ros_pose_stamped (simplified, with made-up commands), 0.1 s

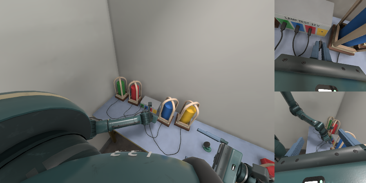R 331 -85 274, 14 99 -7, 90 -10 43, 110. L 515 156 55, 69 0 -72, 1 -100 1, 10. Base. Head 31 42. Camera 101 44 675, 64 39 -67, 52 -85 0
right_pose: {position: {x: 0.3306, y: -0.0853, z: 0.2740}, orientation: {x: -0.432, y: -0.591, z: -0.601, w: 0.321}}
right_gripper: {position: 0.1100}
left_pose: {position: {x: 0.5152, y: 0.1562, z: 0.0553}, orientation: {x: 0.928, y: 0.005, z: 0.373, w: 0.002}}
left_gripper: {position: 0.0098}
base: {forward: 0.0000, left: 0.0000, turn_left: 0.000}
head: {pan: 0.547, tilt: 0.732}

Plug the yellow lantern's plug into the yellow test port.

left_pose: {position: {x: 0.5214, y: 0.1565, z: 0.0553}, orientation: {x: 0.928, y: 0.005, z: 0.373, w: 0.002}}
left_gripper: {position: 0.0000}
